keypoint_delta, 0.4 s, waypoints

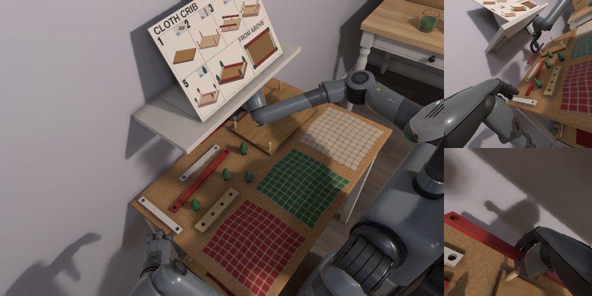R -53 980 955, -8 99 8, -63 -12 77, 20, tips 15 47 119, 27 82 125, 6 85 124, -13 38 60. L -235 912 359, -3 97 26, 17 26 -95, 96, tips 17 13 122, 29 -106 123, 6 -107 125, -18 -107 121. Base. Camera 1058, -7 77 63, 100 9 0

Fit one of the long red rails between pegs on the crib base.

R622499610491499511510502489t501506497i499495500m500496499r500500501 L500499500500499500500499500 B500500500
